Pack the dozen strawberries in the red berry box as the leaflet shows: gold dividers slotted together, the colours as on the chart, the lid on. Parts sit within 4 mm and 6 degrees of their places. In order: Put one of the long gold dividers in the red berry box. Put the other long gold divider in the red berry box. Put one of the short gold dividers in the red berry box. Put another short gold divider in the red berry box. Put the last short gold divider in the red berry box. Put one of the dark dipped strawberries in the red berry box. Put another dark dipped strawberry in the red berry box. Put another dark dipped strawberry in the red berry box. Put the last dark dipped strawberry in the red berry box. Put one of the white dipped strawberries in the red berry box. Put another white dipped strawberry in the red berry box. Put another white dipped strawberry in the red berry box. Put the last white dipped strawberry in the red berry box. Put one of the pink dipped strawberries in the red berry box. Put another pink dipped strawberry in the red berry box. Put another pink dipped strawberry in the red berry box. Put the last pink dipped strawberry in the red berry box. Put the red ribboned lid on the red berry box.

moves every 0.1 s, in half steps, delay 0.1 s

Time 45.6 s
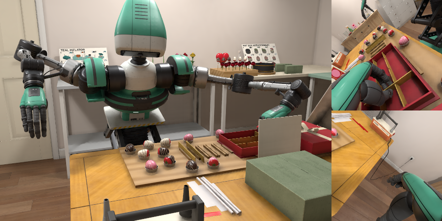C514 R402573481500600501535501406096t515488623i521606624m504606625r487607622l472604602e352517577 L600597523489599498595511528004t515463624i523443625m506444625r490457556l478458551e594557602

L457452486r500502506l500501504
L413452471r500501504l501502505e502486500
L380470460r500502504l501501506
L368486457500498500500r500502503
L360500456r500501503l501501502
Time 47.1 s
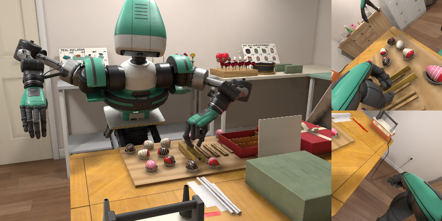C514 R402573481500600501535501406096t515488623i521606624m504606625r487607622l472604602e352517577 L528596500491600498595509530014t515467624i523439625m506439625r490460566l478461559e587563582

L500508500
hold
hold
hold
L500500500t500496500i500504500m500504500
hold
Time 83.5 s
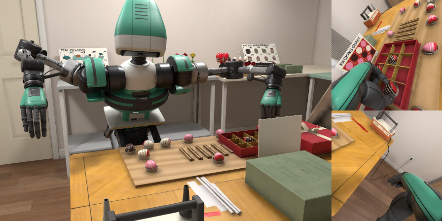C514 R402573481500600501535501406096t515488623i521606624m504606625r487607622l472604602e352517577 L602587537499600501544500590014t515473624i515432625m507455564r490458557l478459552e591545637

L502524500
L502534502
L500534502
L500528500
L500518500
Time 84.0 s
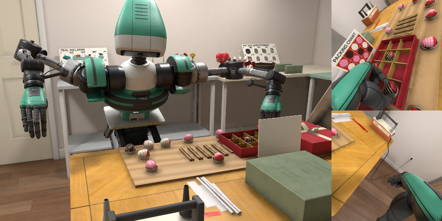C514 R402573481500600501535501406096t515488623i521606624m504606625r487607622l472604602e352517577 L602594538499600501544500590014t515473624i515432625m507455564r490458557l478459552e591545637

L500508500
L498502500500502498500
Lt499493498
L500500500500500500500
hold
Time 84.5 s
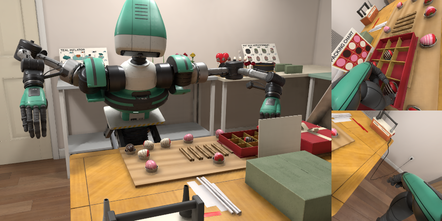C514 R402573481500600501535501406096t515488623i521606624m504606625r487607622l472604602e352517577 L602595537499600501545500590014t514473624i515433625m507455564r490458557l478459552e591545637

Lt500496499i501504499
L500498500t501500500i500499500
Lt501501500
Lt501502500i500498500
L500488500t500502500i500498500
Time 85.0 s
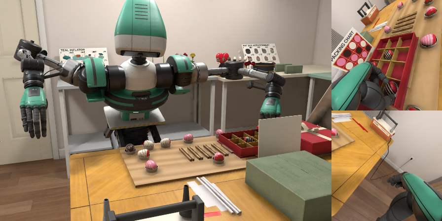C514 R402573481500600501535501406096t515488623i521606624m504606625r487607622l472604602e352517577 L602595537499600501544500590016t515475624i515431625m507455564r490458557l478459552e591545637

L500470500
L477456494500504500500t500502500m500501503r500500502l500500502
L436452483500512500500m500500506r500500504l500500503
L395460473500520500500m500501507l500501503
L373478465500524500500m499500506r500500503l500500503
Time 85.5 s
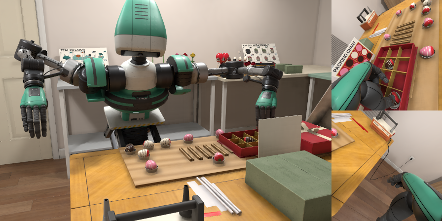C514 R402573481500600501535501406096t515488623i521606624m504606625r487607622l472604602e352517577 L591586534500600500551500586019t515477624i515429625m507456570r490458561l478459555e592545636

L362494463500526500500m499501503l500500502
L362500463500526500500m500500502r500500502l500500502
L362500463500526502500r500500502e515510435
L360500462500526502500e511506421
L360498462500526500500m500500501r500501501l501500501e509504411
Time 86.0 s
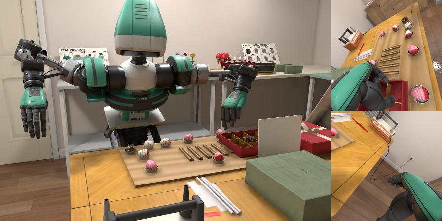C514 R402573481500600501535501406096t515488623i521606624m504606625r487607622l472604602e352516577 L557585525500600501569499572019t515477624i515429625m507457573r490458564l478460558e595548621

L358500464500526500500r500501501e504508401
L360500464498526502500l500501501e495510392
L360498462498526502500r500501501l500501501e486508387
L362498463498526502500e474506380
L360500464500526500500r500501501e461504375
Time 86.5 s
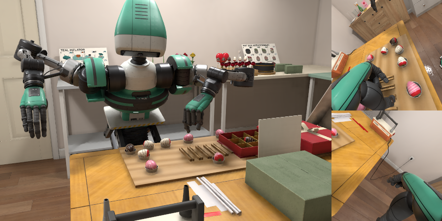C514 R402573481500600501535501406096t515488623i521606624m504606625r487607622l472604602e352516577 L521585516500600501584499555019t515477624i515429625m507457574r490459565l478461559e593549592

L360500464500526500500e449502376
L362498461498526500500e436500379
L362500463498524502500e424500388
L362498463498524502500e413498395
L375506466498524500500e412502409
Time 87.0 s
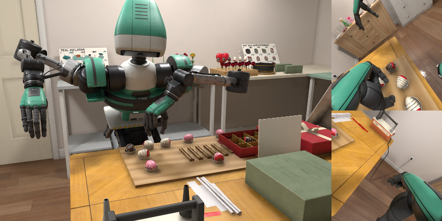C514 R402573481500600501535501406096t515488623i521606624m504606625r487607622l472604602e352516577 L486585507501600502594498535019t515477624i515429625m507457574r490460566l478461559e576549562

L395520473498520500500e422510430
L430532480498512502500e446516458
L467532489498506502500
L494526497
hold
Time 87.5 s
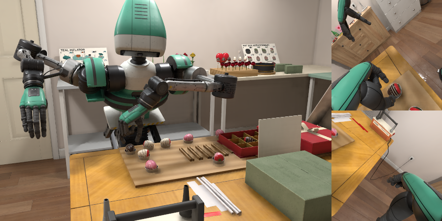C514 R402573481500600501535501406096t515488623i521606624m504606625r487607622l472604602e352516577 L470592503501600501597498524019t515477624i515429625m507457574r490460566l478461559e563552552

hold
hold
hold
L496504500
L494512501500498500500
L494518501
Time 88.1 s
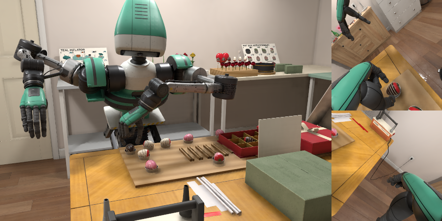C514 R402573481500600501535501406096t515488623i521606624m504606625r487607622l472604602e352516577 L470593503501600501597499525019t515477624i515429625m507457574r490460566l478461559e563553552

L498520500
L500514500
hold
hold
hold
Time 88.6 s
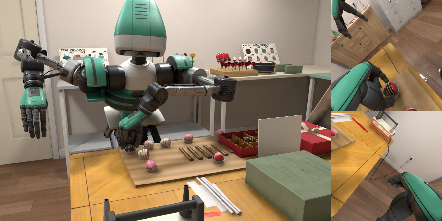C514 R402573481500600501535501406096t515488623i521606624m504606625r487607622l472604602e352516577 L470596502501600501597499525019t515477624i515429625m507457574r490460566l478461559e563554552

Lt500496500i500505500
hold
Lt500496500i500505500
Lt500501500i500501500
Lt501496499i501505499m500500499r500500499l501500499
Lt501494499i501506499m500500497r500500497l501500497
L500486500t501493499i501507499
L500462500m500500497r500500497l500500497
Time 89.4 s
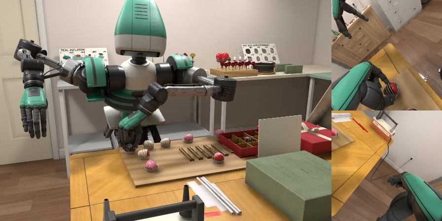C514 R402573481500600501535501406096t515488623i521606624m504606625r487607622l472604602e352516577 L470596502501600501597499525014t515474624i515433626m507457572r490460564l479461558e563554552

L523442506500494500500t500493499i500507498m500500497r500500497
L566438517500482500500m500500497r500500497l500500498e556468539
L609452527500472500500i501507498m500500497l500499498e586474571
L631476533500466502500t500492498i501507498m500500497r500499498e596486594
L639494534502464500500l500499498e594496611
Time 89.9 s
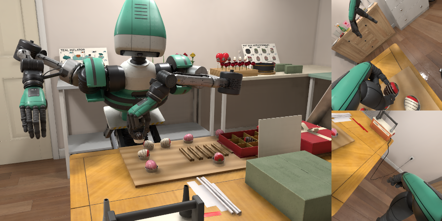C514 R402573481500600501535501406096t515488623i521606624m504606625r487607622l472604602e352517577 L484584506501600500592499539013t515474624i515434625m507457567r490460560l479460554e578548564

L641500534502464500500t501492498m500499498r500499498e580498618
L641500534502464500500l500499499
L644500536502464500500
L644500536502464498500r499499499
L644500536502464498500
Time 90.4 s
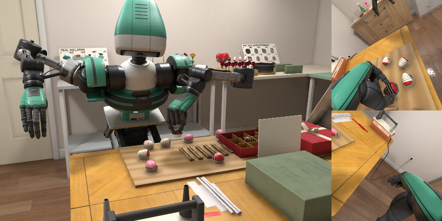C514 R402573481500600501535501406096t515488623i521606624m504606625r487607622l472604602e352516577 L520584514499600500575500566013t515473624i515434625m507456565r490459558l478459552e594548596

L642502536502464500500
L642502536502464500500
L633502533500466498500
L615504528500470498500
L584510521502478498500
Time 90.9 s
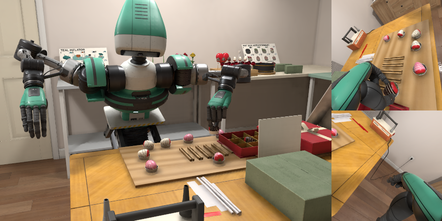C514 R402573481500600501535501406096t515488623i521606624m504606625r487607622l472604602e352516577 L554584523499600500552500585013t515473624i515434625m507456565r490458557l478459552e595547623

L551516512502486500500t500495499i501506499r500499500
L525516506t500496499i501505499m500500501r500500501l501501501
Lm500500502r500500502
L502502500500500498500l501501502
Lm500500502r500500502
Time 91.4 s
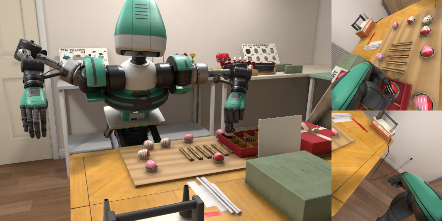C514 R402573481500600501535501406096t515488623i521606624m504606625r487607622l472604602e352516577 L564587525499600501544500590014t515474624i515433625m507456566r490458559l479460553e594547627

hold
L498500500
L498510502
L498522502
L500530500
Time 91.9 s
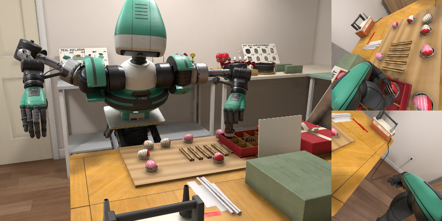C514 R402573481500600501535501406096t515488623i521606624m504606625r487607622l472604602e352516577 L564589525500600501544499590014t515474624i515433625m507456568r490458560l479460555e594547628

L500532500
L500526500
L500518502
hold
hold
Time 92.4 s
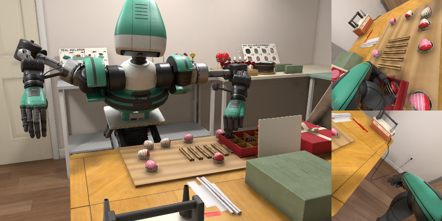C514 R402573481500600501535501406096t515488623i521606624m504606625r487607622l472604602e352516577 L564595525500600501544499590014t515474624i515433625m507456568r490458560l479460555e594548628

hold
Lt500498500i500502500
L500498500t501500500i500501500
Lt500501500i500499500
L500494500t500502500i500498500
L500480500t500502500i500498500
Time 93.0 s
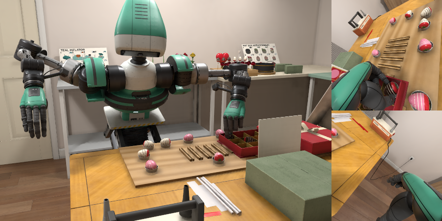C514 R402573481500600501535501406096t515488623i521606624m504606625r487607622l472604602e352516577 L564595525500600501544499590016t515475624i515432626m507456568r490458560l479460555e594548628

L506462505500496500500i500498500m500500501r500500501l500500501
L539454529500482500500t500501500m500500502r500500502l500501502
L575458558500464500500i500499500l500501504
L601472578500452500500m499500502r500500502l501501503e464486601
L612488587500446500500m499500502r500500502l500500502e454492600
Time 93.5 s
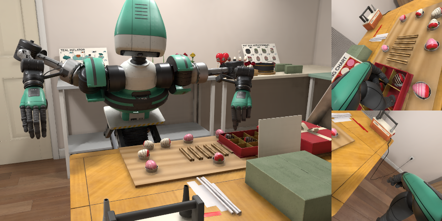C514 R402573481500600501535501406096t515488623i521606624m504606625r487607622l472604602e352516577 L577585535500600501524500597019t515477624i515430626m507456570r490459563l479461558e590544641

L616498587500444500500m500500502r500500502l500500501e450496593
L612504585502446500500m500500502e450492578
L597516574502454500500m500500502r500501501e457494562
L577526560502464500500m500500502r500501501
L545532536500478500500m500500502
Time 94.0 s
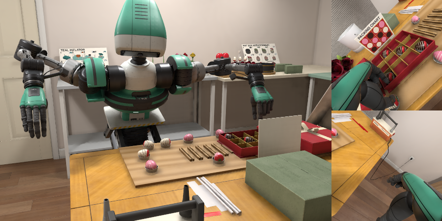C514 R402573481500600501535501406096t515488623i521606624m504606625r487607622l472604602e352516577 L602588554499600500482500598019t515477624i515429626m506456573r490459565l478461559e578543660

L517530515r500500501
L504518502r500500501
hold
hold
hold
L498514500
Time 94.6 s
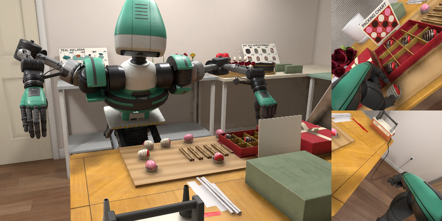C514 R402573481500600501535501406096t515488623i521606624m504606625r487607622l472604602e352516577 L605592556499600500478500597019t515477624i515429626m506456574r490460566l478461559e577543661

L498528500502502498500
L498524500
hold
L500500500
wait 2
Lt500495500i500506500
